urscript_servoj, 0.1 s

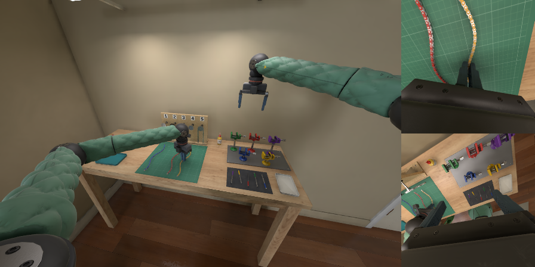R joints 106 13 -91 67 -77 98 -125, 913 61 361, 0 0 -100, 0 -100 0, 110. L joints 65 62 -71 105 78 -89 26, 744 409 16, 0 0 -100, -26 -97 0, 5. Torso joints 605. Camera 149 40 591, 81 34 -49, 38 -92 0
servoj([1.8425, 0.2213, -1.5836, 1.1639, -1.3511, 1.7119, -2.1846]) # right
rq_move(0) # right
servoj([1.1295, 1.0844, -1.2354, 1.8284, 1.3553, -1.5599, 0.4453]) # left
rq_move(243) # left
set_torso([0.605])

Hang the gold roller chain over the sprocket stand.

servoj([1.1472, 1.0884, -1.2220, 1.8366, 1.3722, -1.5864, 0.4425]) # left
rq_move(255) # left
